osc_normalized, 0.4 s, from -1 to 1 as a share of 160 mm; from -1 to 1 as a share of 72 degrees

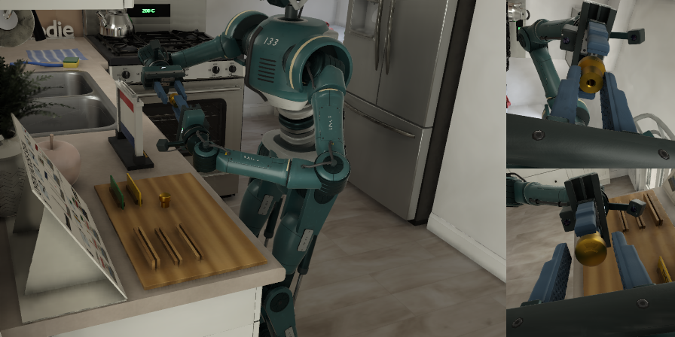R 412 81 255, -2 94 -34, 100 3 1, 43. L 410 106 244, 1 -94 35, -2 35 94, 21. Base. Camera 880 1464 696, -42 -81 -40, -90 44 6

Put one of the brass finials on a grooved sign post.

[-0.001, 0.004, -0.003, 0.000, 0.000, 0.000, 0.54, 0.000, 0.000, 0.000, 0.000, 0.000, 0.000, 1.00, 0.000, 0.000, 0.000]
